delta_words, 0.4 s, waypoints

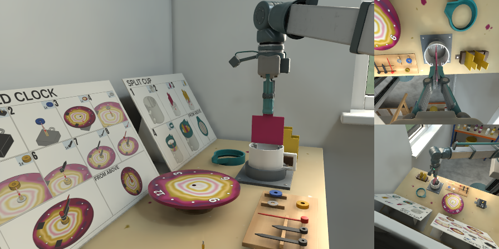R 210 121 789, 0 100 0, 38 0 92, 2. Camera 312, 0 20 98, 100 1 0

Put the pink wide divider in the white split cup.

R left 1 down 28 away 1 close 1
